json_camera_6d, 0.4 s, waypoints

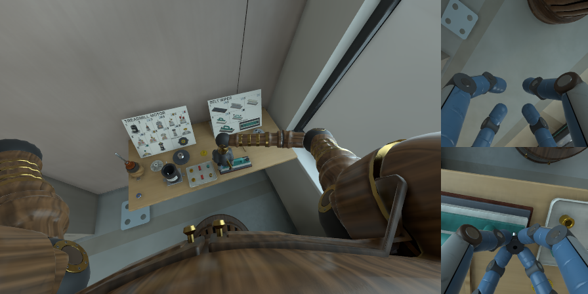R 14 114 993, 0 53 85, -94 -28 17, 20, tips 0 -20 178, 21 0 179, 0 20 179, -18 0 179. L -575 515 415, 0 53 85, 98 -15 9, 40, tips 0 30 179, 30 0 179, 0 -29 179, -30 0 179. Base. Head -10 58. Camera 1799, 0 -53 -85
{"right": {"position": [0.014, 0.114, 0.993], "rotation": [-0.328, 0.803, -0.497, -0.945, -0.280, 0.172], "gripper": 0.020, "thumb": [0.000, -0.020, 0.178], "index": [0.021, 0.000, 0.179], "middle": [0.000, 0.020, 0.179], "ring": [-0.018, 0.000, 0.179]}, "left": {"position": [-0.575, 0.515, 0.415], "rotation": [-0.178, -0.837, 0.517, 0.984, -0.152, 0.092], "gripper": 0.040, "thumb": [0.000, 0.030, 0.179], "index": [0.030, 0.000, 0.179], "middle": [0.000, -0.029, 0.179], "ring": [-0.030, 0.000, 0.179]}, "base": [0.000, 0.000, 0.000], "head": [-0.182, 1.013]}

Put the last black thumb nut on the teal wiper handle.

{"right": {"position": [0.014, 0.115, 0.995], "rotation": [-0.330, 0.804, -0.495, -0.944, -0.281, 0.172], "gripper": 0.005, "thumb": [0.000, -0.011, 0.173], "index": [0.005, 0.001, 0.171], "middle": [0.000, 0.005, 0.171], "ring": [-0.002, -0.001, 0.171]}, "left": {"position": [-0.575, 0.514, 0.415], "rotation": [-0.178, -0.837, 0.517, 0.984, -0.152, 0.093], "gripper": 0.040, "thumb": [0.000, 0.030, 0.179], "index": [0.030, 0.000, 0.179], "middle": [0.000, -0.030, 0.179], "ring": [-0.030, 0.000, 0.179]}, "base": [0.000, 0.000, 0.000], "head": [-0.182, 1.013]}
